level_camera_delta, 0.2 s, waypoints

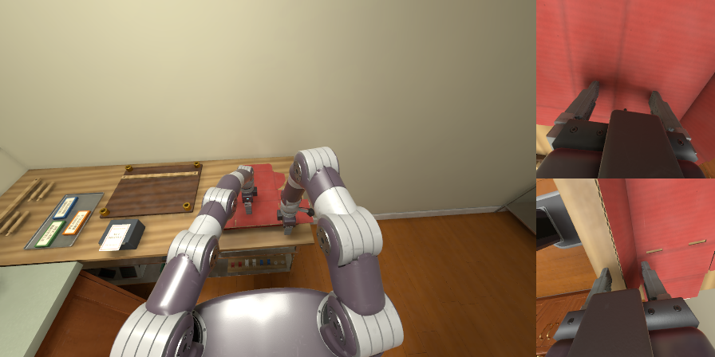R 82 797 438, -1 100 2, -6 -2 100, 55. L -97 825 578, 0 100 0, 7 0 -100, 91. Base. Camera 840, 0 74 67, 100 0 0

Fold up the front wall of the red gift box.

R534514487500500500500 L500511500502500500501 B500500500
